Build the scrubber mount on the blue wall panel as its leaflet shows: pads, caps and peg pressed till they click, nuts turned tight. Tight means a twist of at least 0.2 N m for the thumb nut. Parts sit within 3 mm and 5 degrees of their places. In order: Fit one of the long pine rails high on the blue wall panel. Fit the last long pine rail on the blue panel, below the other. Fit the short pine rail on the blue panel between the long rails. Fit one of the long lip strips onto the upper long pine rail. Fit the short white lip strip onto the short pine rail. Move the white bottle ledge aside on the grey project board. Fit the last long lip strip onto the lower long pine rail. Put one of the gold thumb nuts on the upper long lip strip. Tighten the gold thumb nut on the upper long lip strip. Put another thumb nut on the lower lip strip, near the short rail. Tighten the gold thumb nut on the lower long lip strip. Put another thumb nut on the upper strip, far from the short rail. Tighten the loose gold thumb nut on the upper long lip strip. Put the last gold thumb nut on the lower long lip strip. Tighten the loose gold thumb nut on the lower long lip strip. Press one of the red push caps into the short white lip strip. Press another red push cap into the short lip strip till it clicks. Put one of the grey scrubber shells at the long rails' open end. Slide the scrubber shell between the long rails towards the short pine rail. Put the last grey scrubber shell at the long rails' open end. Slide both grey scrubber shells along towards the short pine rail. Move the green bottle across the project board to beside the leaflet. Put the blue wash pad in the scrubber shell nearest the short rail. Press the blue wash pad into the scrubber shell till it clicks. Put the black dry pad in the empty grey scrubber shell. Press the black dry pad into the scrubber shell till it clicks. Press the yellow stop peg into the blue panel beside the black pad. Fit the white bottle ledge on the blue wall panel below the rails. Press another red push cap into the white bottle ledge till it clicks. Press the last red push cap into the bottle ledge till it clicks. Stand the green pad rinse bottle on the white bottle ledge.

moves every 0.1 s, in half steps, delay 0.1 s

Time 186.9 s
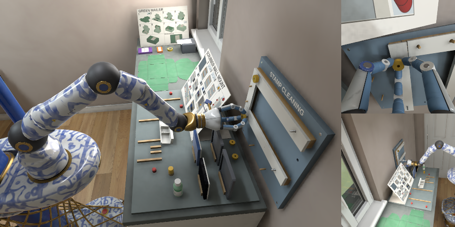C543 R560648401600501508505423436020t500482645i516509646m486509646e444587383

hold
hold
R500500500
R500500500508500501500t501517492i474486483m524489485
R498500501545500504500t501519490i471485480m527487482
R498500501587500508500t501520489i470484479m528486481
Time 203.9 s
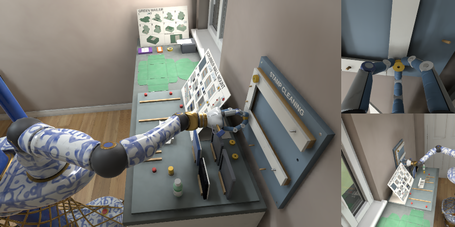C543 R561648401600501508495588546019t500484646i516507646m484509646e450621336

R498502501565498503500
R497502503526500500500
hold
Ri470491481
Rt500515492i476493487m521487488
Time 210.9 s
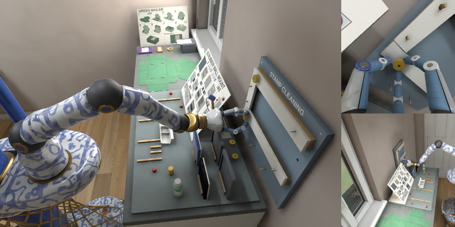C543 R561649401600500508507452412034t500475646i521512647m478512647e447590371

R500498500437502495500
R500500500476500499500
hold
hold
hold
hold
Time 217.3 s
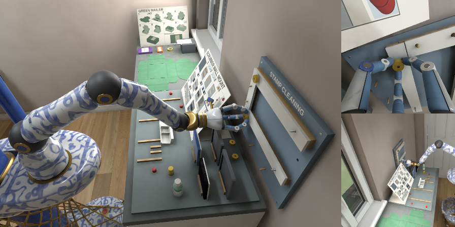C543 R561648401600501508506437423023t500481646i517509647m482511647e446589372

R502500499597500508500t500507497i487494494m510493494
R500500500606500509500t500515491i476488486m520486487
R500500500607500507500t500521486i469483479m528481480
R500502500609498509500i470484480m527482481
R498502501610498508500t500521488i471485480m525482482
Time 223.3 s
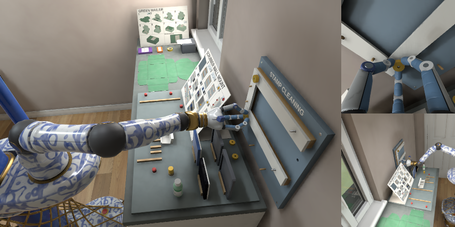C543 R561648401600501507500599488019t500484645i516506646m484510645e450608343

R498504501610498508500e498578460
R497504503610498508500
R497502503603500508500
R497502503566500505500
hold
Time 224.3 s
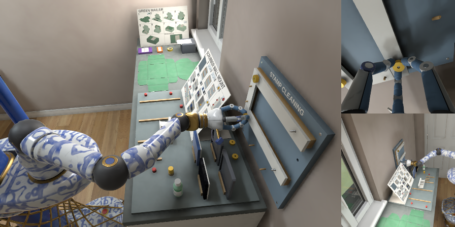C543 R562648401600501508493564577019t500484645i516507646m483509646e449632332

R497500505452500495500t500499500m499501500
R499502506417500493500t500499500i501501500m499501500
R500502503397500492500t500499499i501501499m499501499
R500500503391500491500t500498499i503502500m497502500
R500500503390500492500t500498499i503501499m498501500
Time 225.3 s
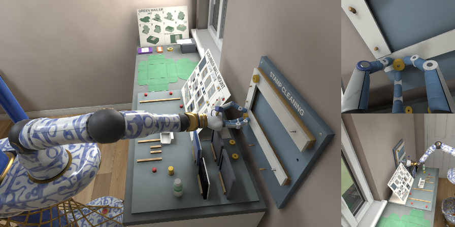C543 R561649401600500508506566425030t500478646i521510646m480511646e450600352

R500498500391502491500t500498501
R500500500391500491500i500501500
R500500500390500492500t500499500i500501500
R500500500393502493500t500499500
R500498500393502493500
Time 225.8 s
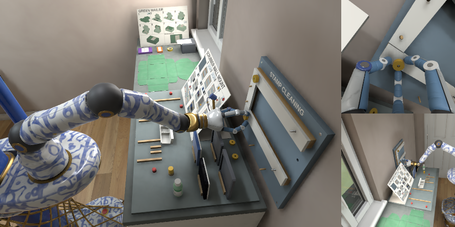C543 R561649401600500509509481402033t500476646i521512646m479512647e448592364

R500498500398502493500
R500498500435502494500
hold
R500500500497500500500
hold
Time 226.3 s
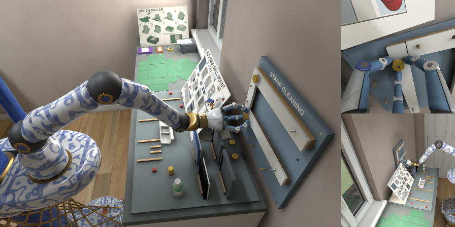C543 R561648401600500508506429429033t500475646i521512646m479512647e446589375

hold
R500500500504500502500t500502500i498499500m503499500
R499500498507500502500t500505500i496498500m504497500
R499500498508500501500m505497500
R500500500513500500500t500505500i496498500m505497500
R500500500542500504500t500505500i496498500m505497500
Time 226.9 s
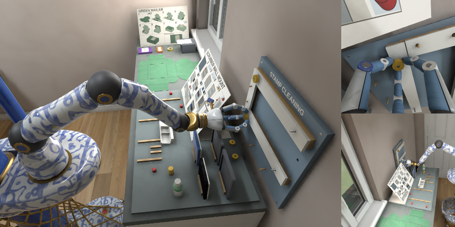C543 R561648401600501508507432427026t500479646i519511646m482510647e446589374

R500500500576500507500i500501500m500500499
R500500500597500508500t500504498i494497497m506495496
R500500500607500507500t500513494i483490491m517488490
R500498500609500509500t500520488i473484482m526483482
R500498500609500509500t500522487i471484480m528484480
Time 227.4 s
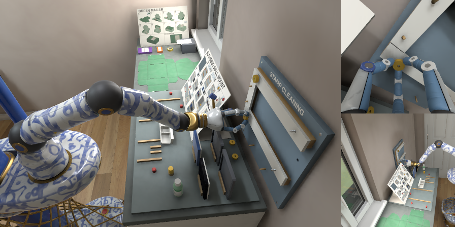C543 R561649401600501508508494400021t500482646i517510646m485509646e448592364

R500498500610500508500m527485481
R499498498609500506500
R499498498607498507500m527486482
R499500498609498509500
R499500498609498509500
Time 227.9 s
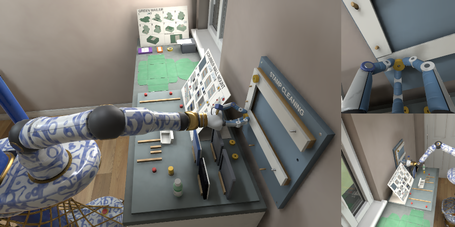C543 R562648401600501508503581442019t500484646i517509646m486508646e450602349

R499500498610500508500
R499502498610500508500
R499502498610500508500
R499502498607500507500
R499504498600500508500e494580474
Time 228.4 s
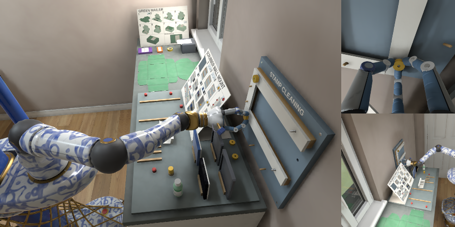C543 R562648401600501508496592538019t500484646i517509646m486508646e450620336

R499504498565498503500
R499504498524498501500
hold
hold
R498504501496500498500t500515492i478487486m521490487
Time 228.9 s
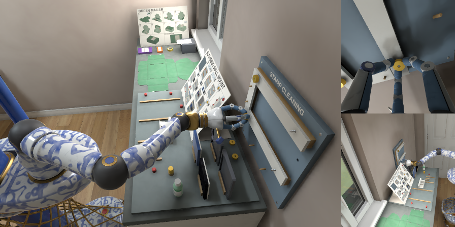C543 R562648401600501509493564577019t500484645i517509646m486508646e449632333

R498504501486500499500t500505498i492495497m508496497
R498504501453500497500t500499500i501500500m499500500
R498504501417500493500t500499500i501500500m499501500
R500502500397500492500t500499499i502501499
R500502500391502491500t500499499i502501499m500502499
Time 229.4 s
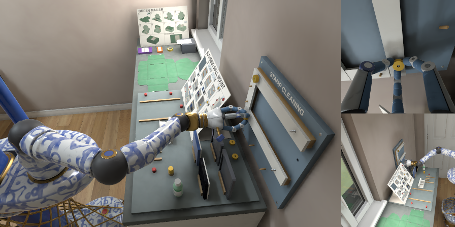C543 R561648401600500509496590544024t500481646i518510646m482508647e450620336

R500500500390502492500t500497499i504502500m499502499
R500500503390500492500m498502499
R498500501393500493500t500498500i502501501
R500498500391502491500m498502500
R500498500390502492500t500498501m498501501
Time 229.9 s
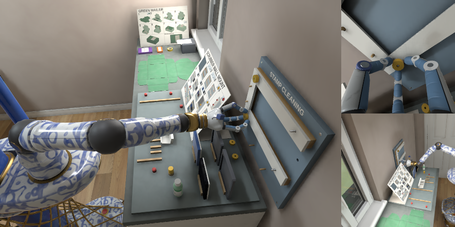C543 R561648401600500509504585448030t500478645i521512646m481511645e450602349

R500498500390502492500m498501501
R500500500391502491500
R500500500393502493500
R500500500393502493500t500499500
R498498501393500493500
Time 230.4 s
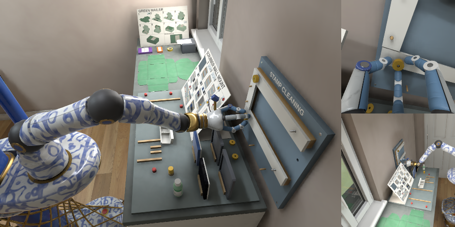C543 R562648401600500508508501400033t500476646i521512647m479512646e448592364

R500498500391500491500
R500500500400502492500
R500500500435502494500
R500500500476502499500
hold
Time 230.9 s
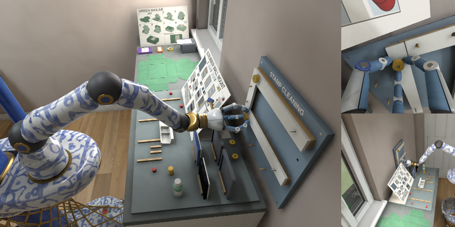C543 R561648401600500508506431428033t500475646i521512647m479512646e446589374

hold
R498500501500500500500
Rt500502500i498499500m502499500
R500498500503500500500t500504500i496498500m504498500
R500500500507500502500
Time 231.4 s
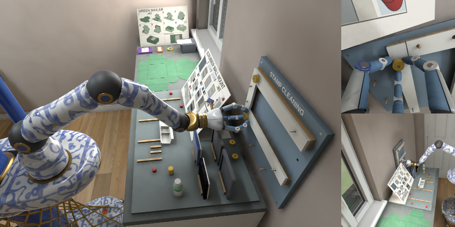C543 R561648401600501508506430429030t500477646i520512647m480511646e446589375

R500500500508500501500t500504500i496497500m504498500
R500500500513500500500t500504500i496497500m504498500
R500500500539500504500t500504500i495497500m504498500
R500500500569500505500t500500499i498499499m501499499
R500500500589500507500t500508496i487494493m512492493
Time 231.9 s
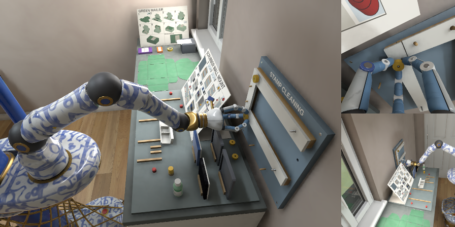C543 R561648401600501508507454411023t500481646i517508647m483511647e447590371

R500502500597500508500t500516491i477489485m522485485
R500500500600498508500t500521488i470485479m528483480
R499502498600498508500t500520489i471486480
R497502500600500508500i471487481m526483481
R497500500594500508500i471489481
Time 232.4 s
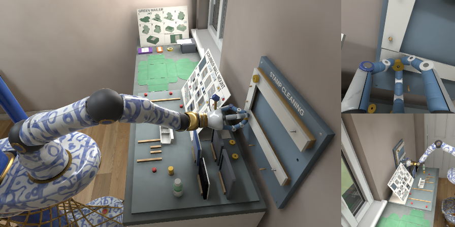C543 R562648401600501508507533406019t500483645i517505646m486510646e449594360

R497500500561498504500
Ri470490481
hold
R497500500500500500500
Ri470490481m524481481
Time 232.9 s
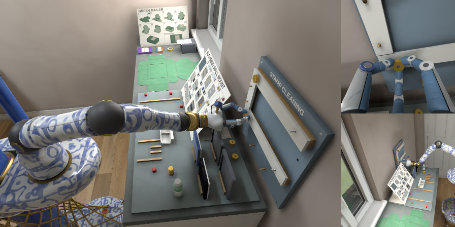C543 R562648401600501508505565424019t500483645i517505646m486511646e450599353

hold
R497500500506500501500
R497502500545500504500
R497502500580500506500i470491481
R497500500563500505500
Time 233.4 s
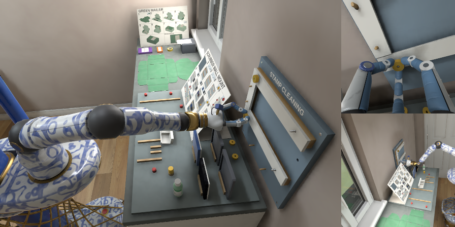C543 R562648401600501508504580440019t500483645i517506646m486510646e450600351

R497500500527500501500
hold
hold
R498502501545498504500
R498502501584498508500
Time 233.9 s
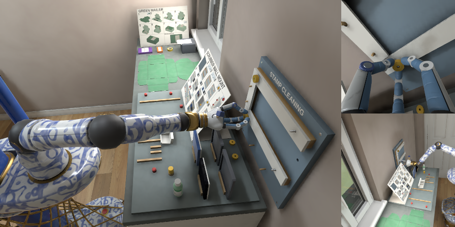C543 R562648401600501508502595468019t500483645i517506646m486510646e450606345

R497500500566500505500
Ri469492481
R497500500504500499500
hold
R498502501508500501500
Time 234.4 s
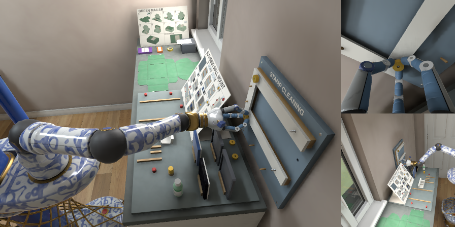C543 R562648401600501508500600497019t500483645i517506646m486511646e451612341

R497502503548500505500i469493481m524480481
R497502503580498506500e499552470
R497500500563498505500
Ri468495481m523479481
R497502503506500501500
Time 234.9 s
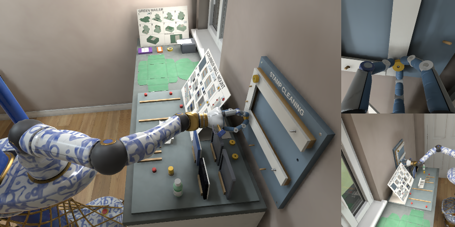C543 R562648401600501508496593537019t500483645i517504646m487512646e450619336

Ri467497482m522476481
R497502503508500501500
R497502503548500505500
R497500503582500508500i466498481m522476481
R497500500563500505500
